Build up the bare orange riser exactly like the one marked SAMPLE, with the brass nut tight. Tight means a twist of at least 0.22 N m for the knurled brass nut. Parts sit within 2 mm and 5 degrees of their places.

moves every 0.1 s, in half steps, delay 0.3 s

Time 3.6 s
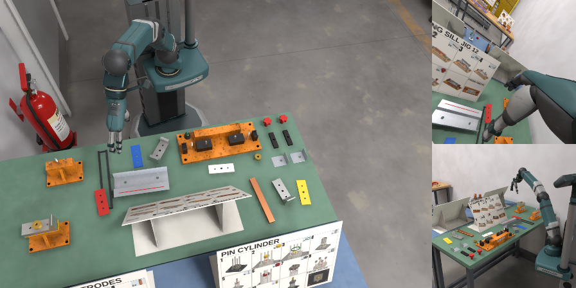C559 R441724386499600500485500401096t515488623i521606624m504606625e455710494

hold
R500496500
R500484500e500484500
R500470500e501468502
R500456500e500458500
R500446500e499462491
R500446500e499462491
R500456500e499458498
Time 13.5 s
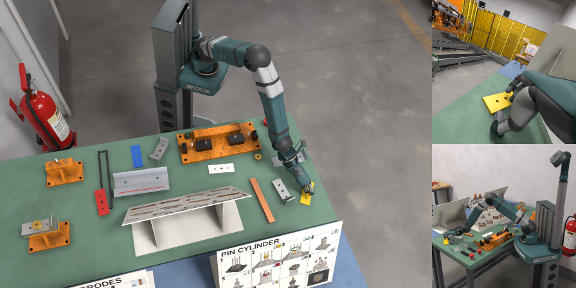C559 R621811381543589486526473407030t516516607i516579608m506543574e553705459

R541504478
R540504474499498498500
R537502469499498498500t499500500
R531502471
R523502477
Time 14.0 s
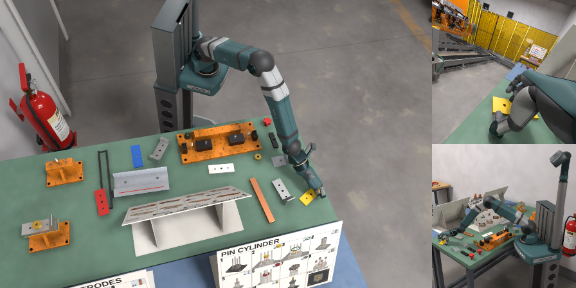C559 R632811378543589488530473408032t517514608i516579608m506543574e557710458

R510494483500500500500
R495478489505502504500
R477468489511504509500
R460474489520506515500
R452488488527508517500
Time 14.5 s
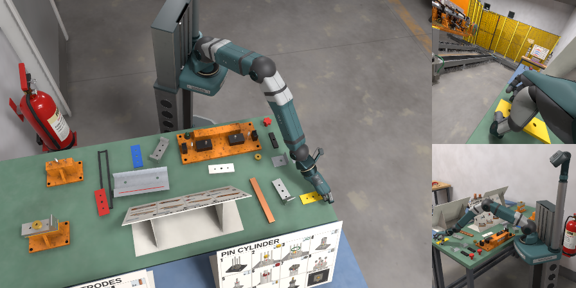C559 R638810372543590489530474408032t516515608i516579608m506543574e560716456

R451494486528510519500
R459496490523508515500
R477500495
hold
R499504498
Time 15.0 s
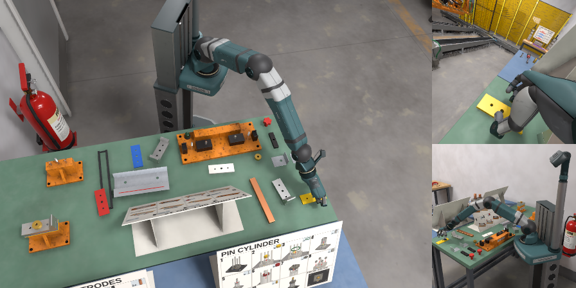C559 R627806370530595505526497404032t516515608i516579608m506543574e555712455

hold
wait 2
R501516504501498502500
R501532509
R501538509
R501532504498498501500
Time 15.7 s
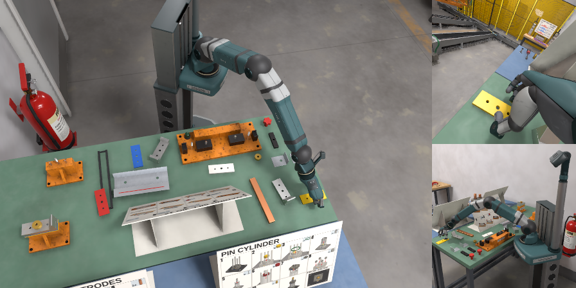C559 R625806370528596507525500403032t516515608i516579608m506543574e555713454

R498520501
R500508500500500500500
hold
hold
Rt500504499i501495499
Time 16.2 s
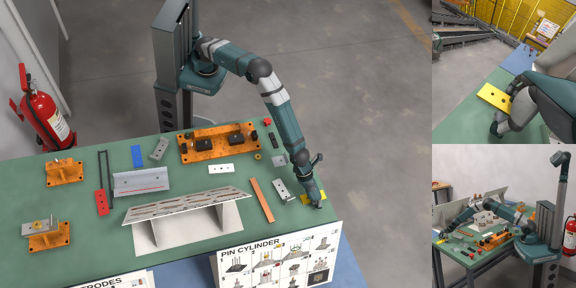C559 R625813371527596508527500404031t516515607i516579608m506543574e556716453

Rt501505499
hold
Rt500505500i500495500
Rt500504500i500495500
hold
Rt499501500i500498499
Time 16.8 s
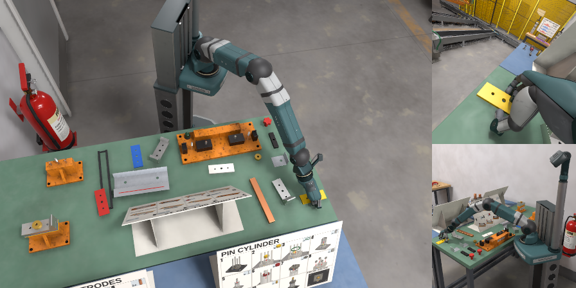C559 R625814371527596508527500404025t517519606i517575607m506543574e556716453

Rt500507498i501492497m500500497
Rt500513496i502487494
Rt501515496i503486494m500500497
Rt501516495i503484494m500500497
Rm500500497
Rm500500497
Rt501517495m500500497
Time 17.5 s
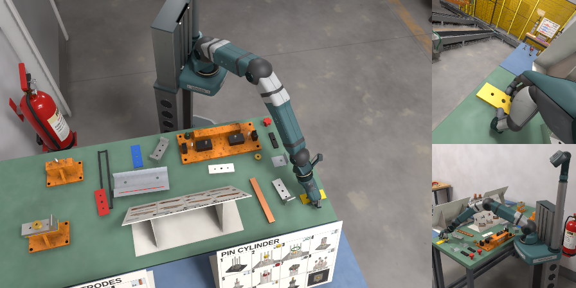C559 R625814371527596508527500404021t517521606i517571607m506543571e556716453

hold
R500502500m500500497
R500494500
R500484500m500500497
R500466500t501515495i502486494m500501498
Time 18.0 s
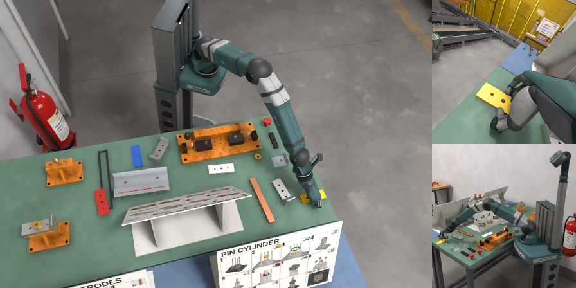C559 R625813371527596508527500404021t517521607i517571608m506544566e556716453

R498452501t501511496i501490496
R497440500t500509497i500492497m500501499
R496438501499500498500t500510496i501490496
R491436501t501512496i502489496
R485438503496502498500t501514495i502487495
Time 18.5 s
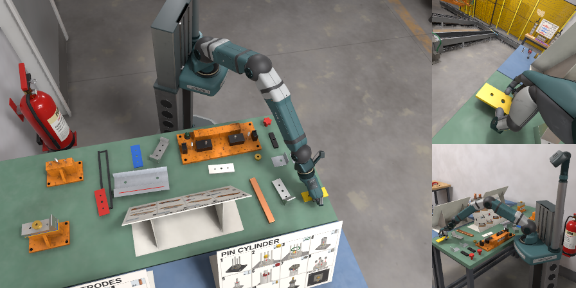C559 R625806371527596508527500404022t517521607i517571608m506544563e555712455

R476440505495502496500t501515494i503486494
R466446507494504495500t501517494i503484493
R440454513489506491500
R417462518482510488500
R400472522478512486500
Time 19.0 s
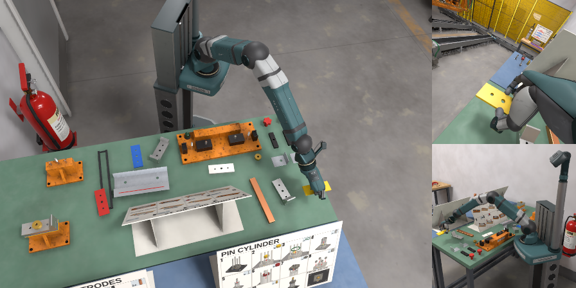C559 R621791372530595504525496403022t517521607i517571608m506545563e551702459

R394480524478512486500
R391484523476514487500
R395484521476514487500
R408488519480514490500
R427492515485510493500
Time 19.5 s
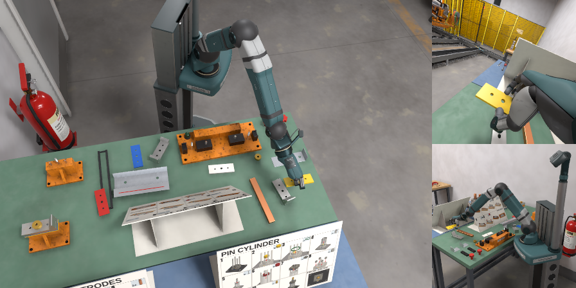C559 R599782376540590484514477404022t517521607i518571608m506545563e538687468

R457496506490506497500
hold
Rt501515494i502486494
R500500500t501517494i502484493
hold
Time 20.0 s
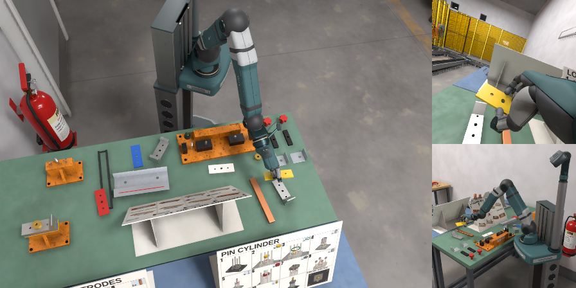C559 R581779379544584468504463407022t517521607i518571608m506545563e530680473

B496500500
B489500500
B480500500
B472500501
B464500501
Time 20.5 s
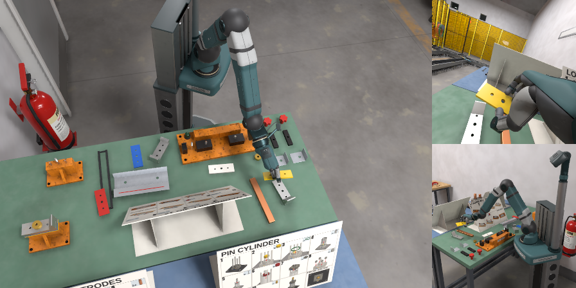C559 R580780379544584468504463407022t517521607i517571608m506545563e529680474

B457500501
B450500501
B443500501
B438500501
B434500501
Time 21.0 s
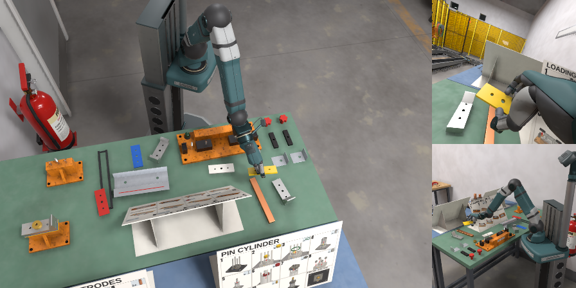C559 R564780384544584468504463407022t517521607i517571608m506545563e515680478

B430500501
B427500501
B425500501
B425500501
B425500501
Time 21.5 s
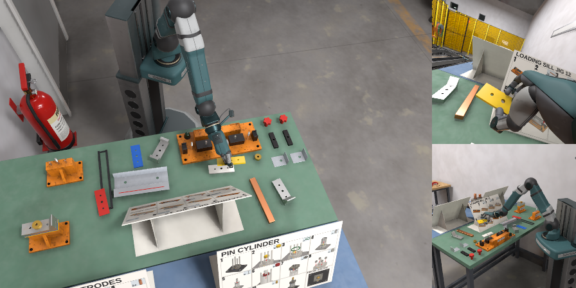C559 R532780394544584468504463407022t517521607i517571608m506545563e484680487

B426500501
B428500501
B431500501
B435500501
B440500501
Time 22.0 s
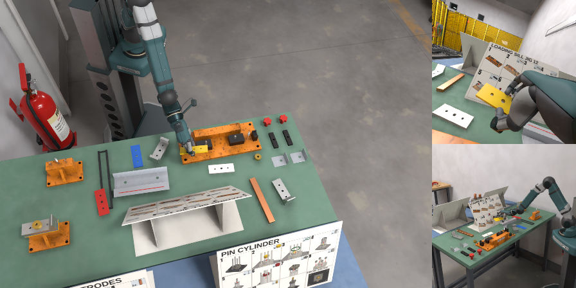C559 R495779405544584468504463407022t517521607i517571608m506545563e447680498

B445500501
B451500501
B458500500
B467500500
B474500500
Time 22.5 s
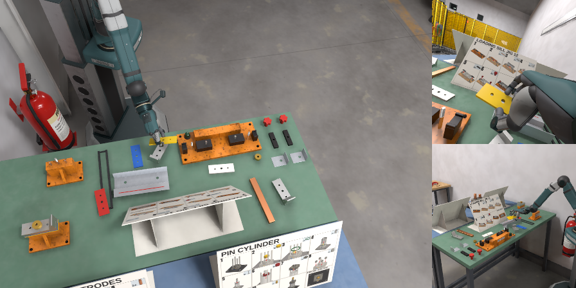C559 R466779414544584469505463407022t517521607i517571608m506545563e416680508

B482500500
B491500500
hold
hold
hold
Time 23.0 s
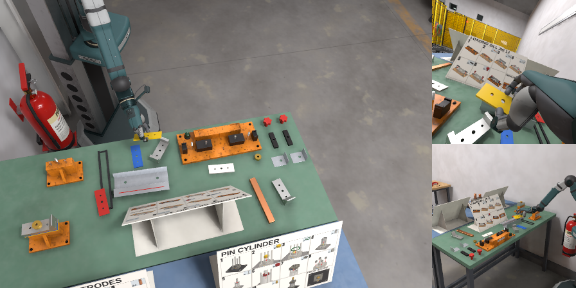C559 R452779418544584469505463407022t517521607i517571608m506545563e400680512

hold
hold
hold
hold
R467498492499506498500
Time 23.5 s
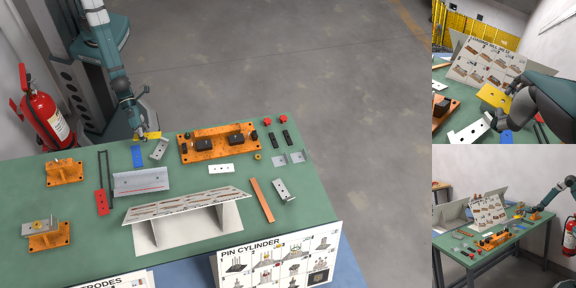C559 R452779418544584469505463407022t517521607i517571608m506545563e400680512

R434496483497512500500
R407492476496518498500
R395492474496520498500
R389492471497522500500
R386492471498522501500
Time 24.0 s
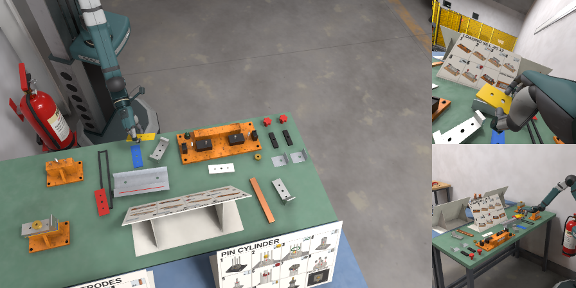C559 R441779415542583464498461408022t517521607i517571608m506545563e396679512

R385490469503522500500
R384492468508522501500
R385490466512522503500
R384490468517522503500
R384490468524522503500
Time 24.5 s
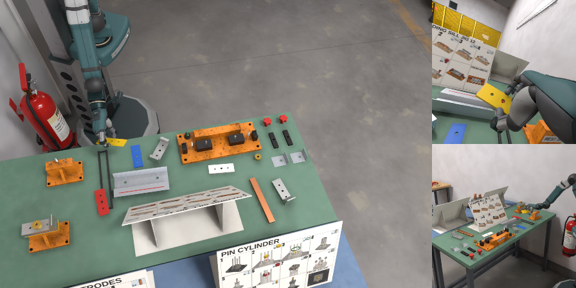C559 R416777408536583457481462410022t517521607i517571608m506545563e389678512

R385490466528522502500
R385490466533522501500
R387490465534520500500
R395494469532518500500
R408502475526516499500
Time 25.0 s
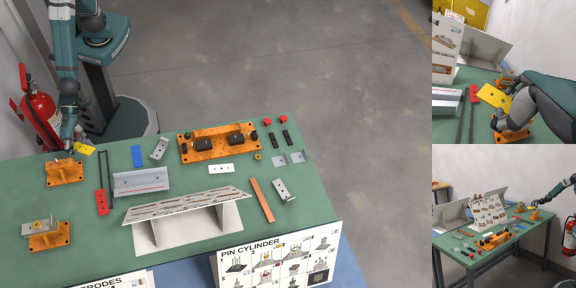C559 R385775399527592471463482409022t517521607i517571608m506545563e379678511

R440520484516510498500t500517493i503485494
R473534493507504500500
R492528499
R496512501
R497504502
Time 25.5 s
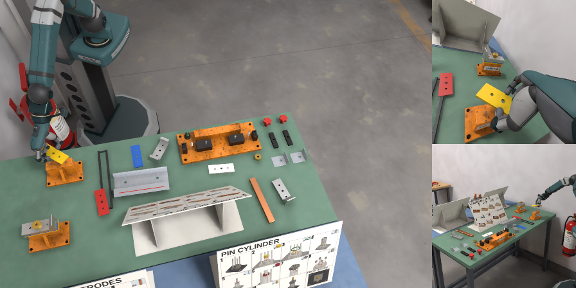C559 R367778394526596487453500412022t517521607i517571608m506545563e373684503

hold
hold
hold
R500506497500502497500
R502516496502504496500
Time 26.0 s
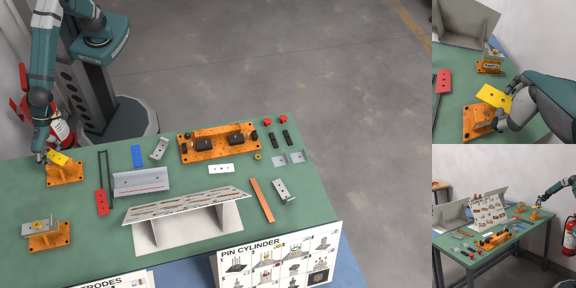C559 R366780394525596486453500412021t516522607i518571608m506545563e373684503

R502520496
R502516499
hold
hold
hold
R500508500
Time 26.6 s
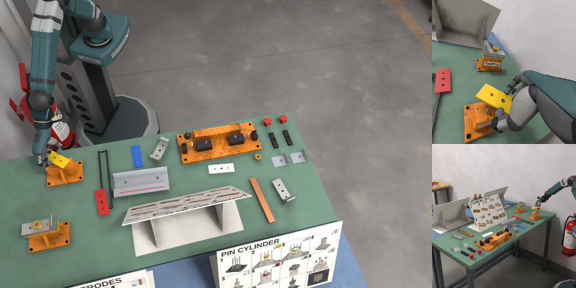C559 R367783393527595487451502413021t516522607i518571608m506545563e373686501

R500516500
R500520500
R500518500
R500512500503490508500
R500504500506480515500
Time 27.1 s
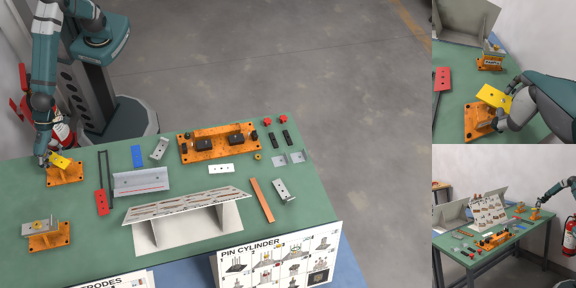C559 R367786393527595487451502413021t516522607i518571608m506545563e373687500

R502500499507476517500
R502500499507476517500t502516494i502484493
R502502499507476517500
R502502499506474518500
R502502499506474518500
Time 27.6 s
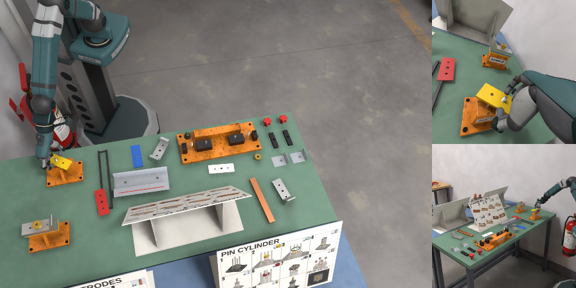C559 R367788393519598494463501407021t516522607i518572609m506545563e373688498

R502502499504474517500
R502502499503476518500
R502502499502476516500
R501502502503476518500
R501502502501474519500
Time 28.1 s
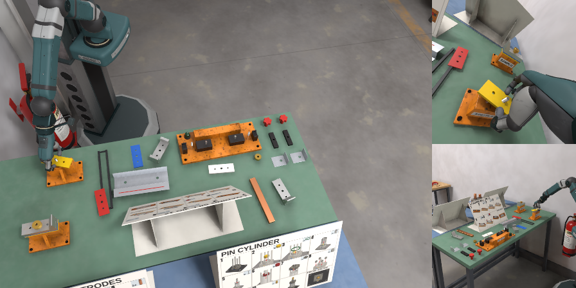C559 R366788393503600501485501401021t518522607i517571608m506545563e373689496

R503502500500474517500
R502502499498476518500
R502502499498476518500
R503502500497476517500
R501504502498484511500
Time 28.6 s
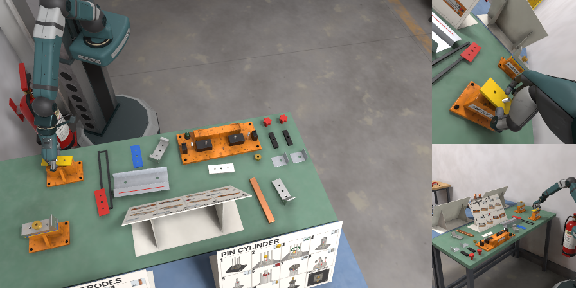C559 R366788393486599500509501400021t518522607i517571608m506545563e374690496

R500506500
hold
hold
hold
R494500499500500500500t502514495i502485494
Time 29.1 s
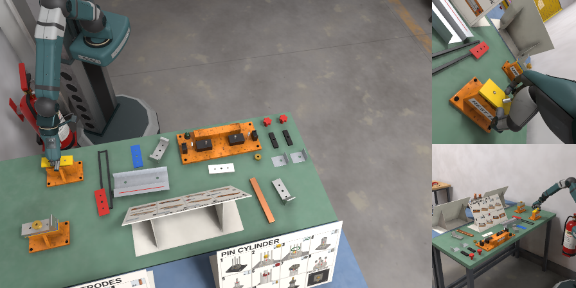C559 R366789393478598497520501402021t517522607i517571608m506545563e375689496

R489500498t502513495i502487494
R485500496500500503500t501512496i501488495
R482502496t500511496
R482506496i500489496
R483510497t499511496
R483514497t498510497i501490497
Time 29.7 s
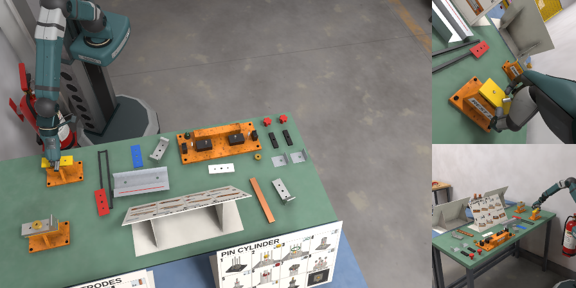C559 R366790392477597497521502402022t519521607i518571608m506545563e374690496

R484518499
R493512500
R498506501
hold
hold
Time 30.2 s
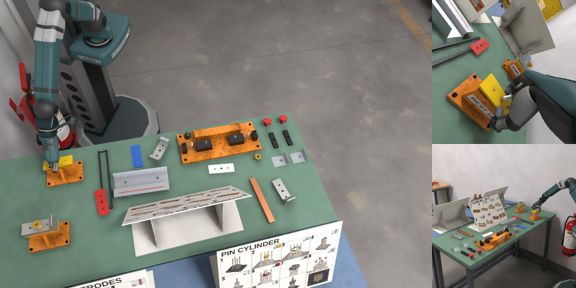C559 R364792392477597496521501402022t519521607i517571608m506545562e374691495

R500502500t500507498i501492497
Rt500502499i500497499
Rt500499500i500501500
Rt500496500i500503500
Rt498495501i500506500
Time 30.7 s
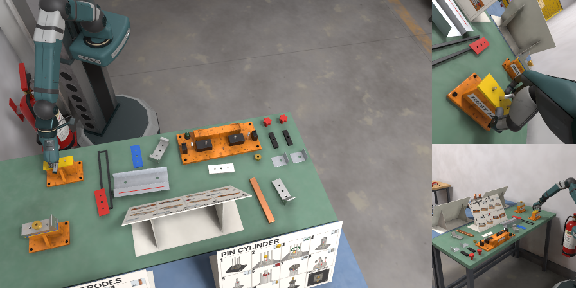C559 R363792392477597496520501402022t518521607i518571608m506545562e374691495

Rt499494501i499507500m500499505
Rt499497501m500499506
R498500501t499499500m500500507
Rt499500500i499500500m500500506
Rm500500505
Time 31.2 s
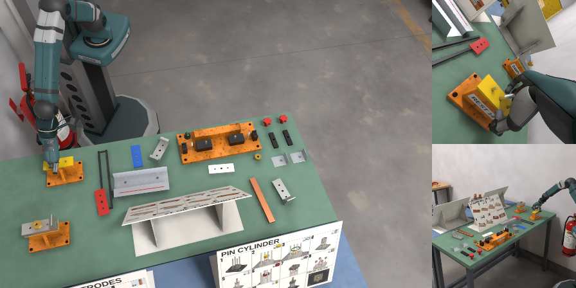C559 R364792392477597497520501402029t517516608i517577608m506544564e374691495

Rm500500504
Rm500500502
hold
R500494500
R500474500
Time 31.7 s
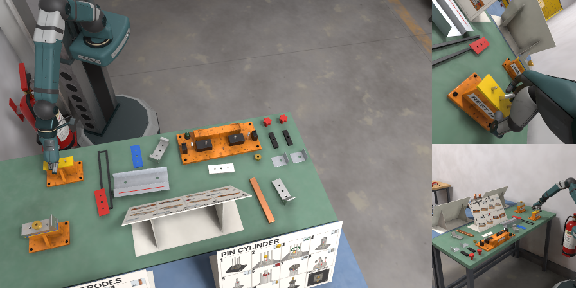C559 R363792392477597497520501402031t516515608i516578608m506544574e374691495

R506452501497500500500
R521448509490502497500
R540460518483504493500
R559480524473504490500
R571496528466504487500
